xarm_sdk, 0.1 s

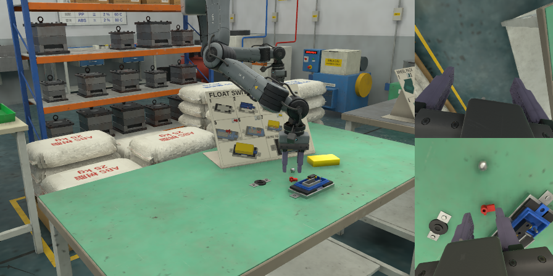R 224 -609 48, 0 1 -100, 97 -24 -1, 38. L 437 255 147, 5 0 -100, 0 -100 0, 94. Base. Camera -195 -1749 522, 11 95 -29, 99 -12 -1
right.set_servo_cartesian([224.4, -609.0, 47.5, -179.7, -0.3, 76.1])
right.set_gripper_position(342)
left.set_servo_cartesian([437.3, 255.1, 147.2, 180.0, -2.8, -0.1])
left.set_gripper_position(850)
base.move(0.0, 0.0, 0.0)

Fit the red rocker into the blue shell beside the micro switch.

right.set_servo_cartesian([224.7, -608.0, 33.5, -179.7, -0.3, 76.0])
right.set_gripper_position(251)
left.set_servo_cartesian([437.3, 255.1, 147.3, 180.0, -2.7, -0.1])
